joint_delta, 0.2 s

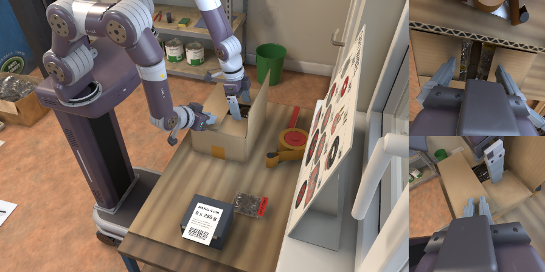R joints 3 28 47 101 -75 -55 5, 412 -32 165, 29 77 -56, 93 -36 -1, 14. L joints -17 34 26 92 -11 17 27, 491 66 153, 21 -1 -98, -2 -100 0, 94. Torso joints 749. Base. Camera 743 -816 896, -30 66 -69, 93 36 -6

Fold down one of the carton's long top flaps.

R499501504498507502494500 L501502501499499499500500 B500500500
